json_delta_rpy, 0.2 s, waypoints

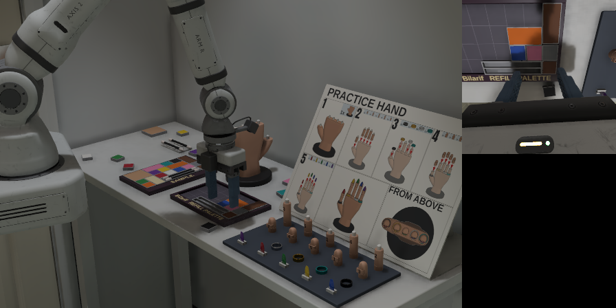R 466 -71 50, 1 0 -100, 38 -93 0, 59. Base. Camera -34 -1532 737, 31 88 -35, 94 -35 -4

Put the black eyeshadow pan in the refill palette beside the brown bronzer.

{"arm": {"position": {"x": -35.5, "y": -29.8, "z": -4.9}, "rotation": {"roll": -0.3, "pitch": 0.4, "yaw": 3.5}}, "base": {"forward": 0.2, "left": 0.0, "turn_left": 0.0}}
